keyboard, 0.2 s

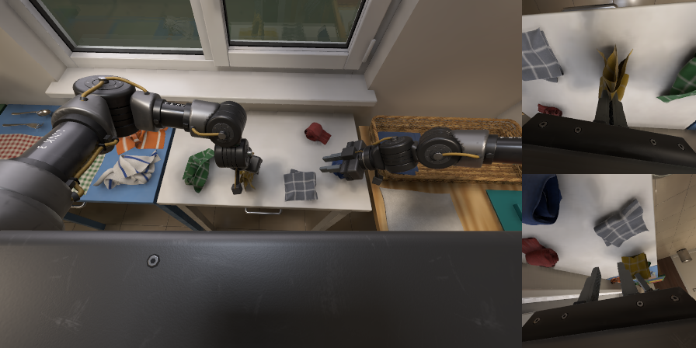R 212 609 330, -65 72 25, -37 0 -93, 31. L -46 636 336, 11 94 33, -95 0 31, 3. Base. Head 0 64. Camera 1538, 0 90 43, 100 0 0

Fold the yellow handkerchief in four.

L> d1 r4 s6 e6
